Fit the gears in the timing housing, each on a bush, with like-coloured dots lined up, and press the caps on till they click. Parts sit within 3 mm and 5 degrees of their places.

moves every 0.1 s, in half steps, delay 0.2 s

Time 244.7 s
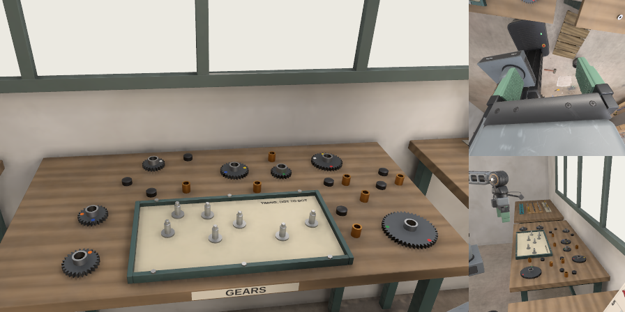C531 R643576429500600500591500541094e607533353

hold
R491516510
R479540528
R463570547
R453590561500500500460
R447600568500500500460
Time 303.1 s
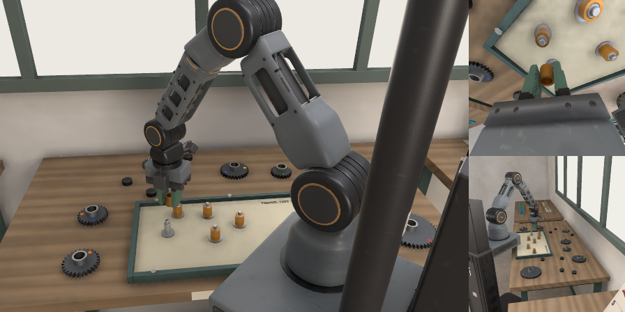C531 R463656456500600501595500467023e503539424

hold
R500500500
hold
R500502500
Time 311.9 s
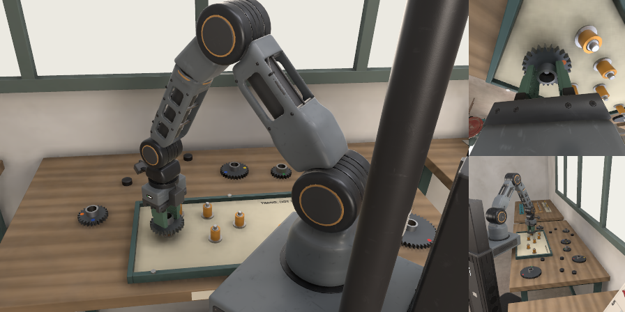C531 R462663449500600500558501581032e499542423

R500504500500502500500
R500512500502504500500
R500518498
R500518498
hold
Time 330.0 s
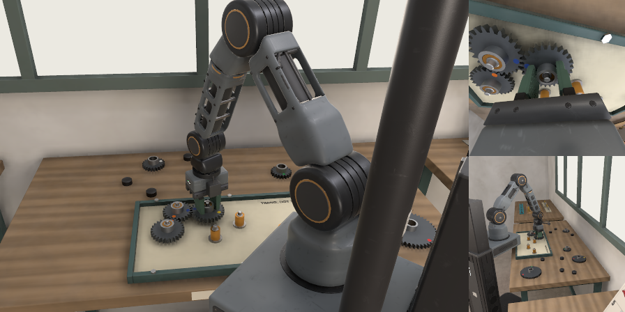C531 R486668467500600501588499547032e510542435

R500504500
hold
hold
hold
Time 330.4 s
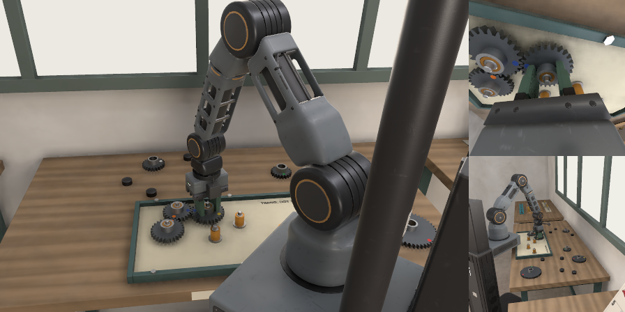C531 R486669467500600501588500547035e509543436

hold
hold
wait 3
R500468500500502500500
R507436506500506500500
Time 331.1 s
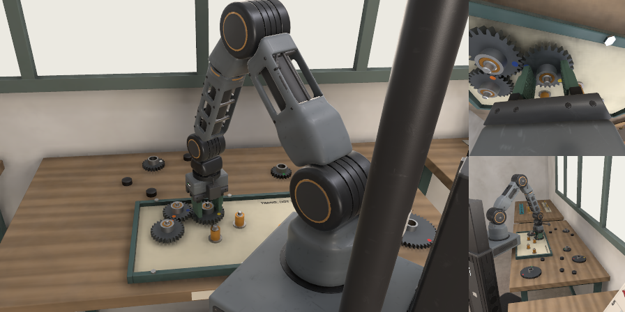C531 R486669467500600501588499547045e509544436

R539428527500516500500
R573444556500528500504
R595468575500534500500
R604490582500534500500
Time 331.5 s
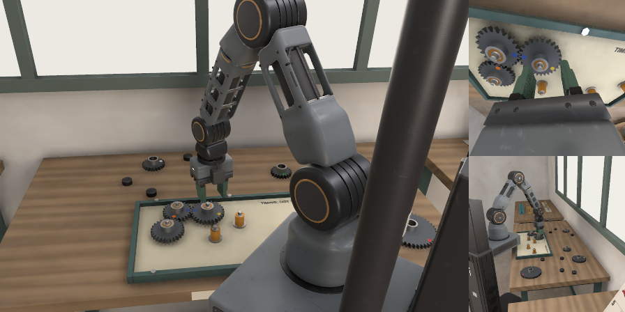C531 R491658471500600501592499540045e515537432

R610504585500534500500
R610508585500532500500
R608510584500532498500
R608512584500534498500
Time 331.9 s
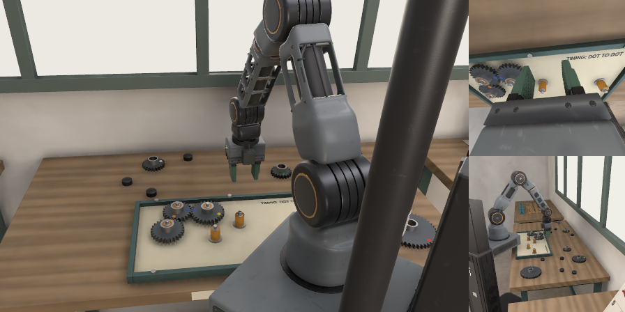C531 R513655488500600501599500516049e527537438

R612514585500534498500
R610516585500534500500
R610516585500534500500
R608516584500534498500
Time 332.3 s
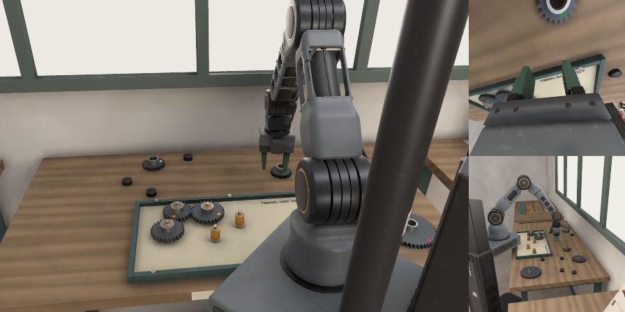C531 R535658505500600500600500493049e537543448

R608516584500534498500
R610518585500534500500
R610518585502534500500
R606516582502534499500
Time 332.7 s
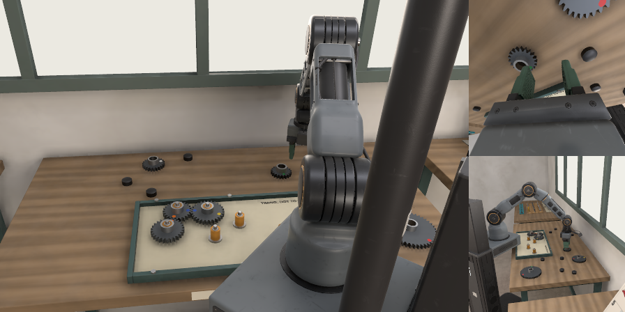C531 R558661523500600500595500468049e548554457

R583514566500526498500
R559512546500518500500
R531506524500510500500
R510502509
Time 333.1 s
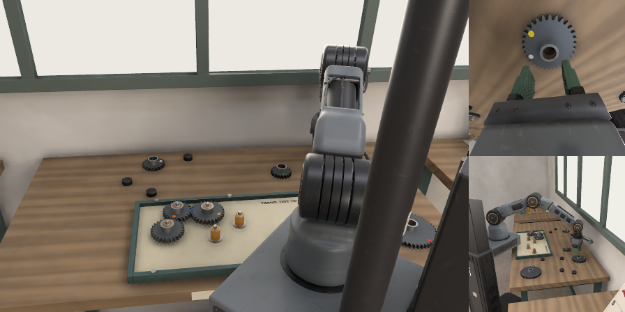C531 R578663538500600500586500449049e559571465

hold
hold
hold
hold
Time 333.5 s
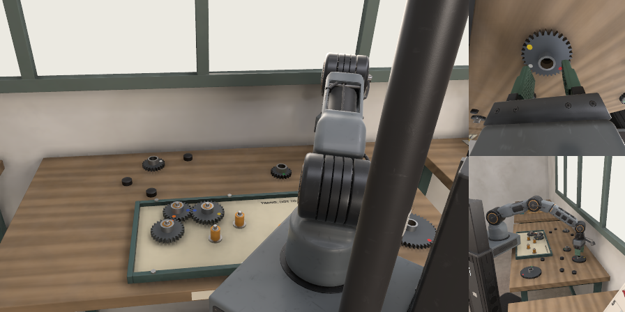C531 R580664540500600500585500447049e561576467

R500516500502500500500
R500532500
R500542500
R500536502500500498460
R500524500500500498460
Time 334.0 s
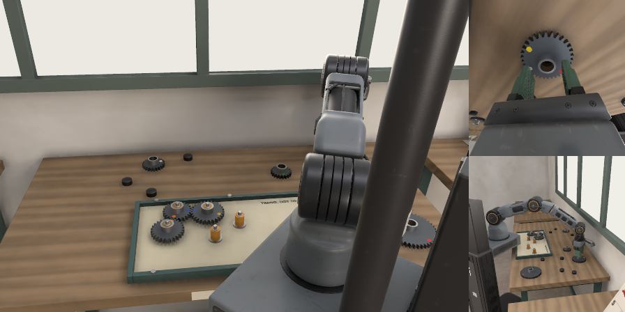C531 R580667540500600500585500447049e561577467

R500512500500500500460
hold
R500500500500500500460
R500498500500500500464
